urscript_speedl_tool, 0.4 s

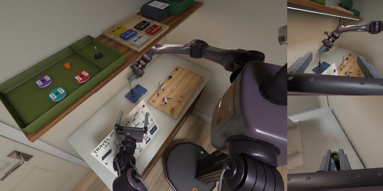R -140 760 693, -64 63 -43, -56 0 83, 18. L -72 567 296, 12 8 99, 99 -3 -12, 110. Base. Camera 988, -4 81 58, 100 5 0

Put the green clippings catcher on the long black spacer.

speedl(in_tool([-0.124, 0.000, 0.102, 0.00, 0.00, 0.00]), a=5) # right
rq_move(254) # right
speedl(in_tool([0.000, 0.000, 0.000, 0.00, 0.00, 0.00]), a=5) # left
rq_move(0) # left
set_base([0.000, 0.000, 0.000])
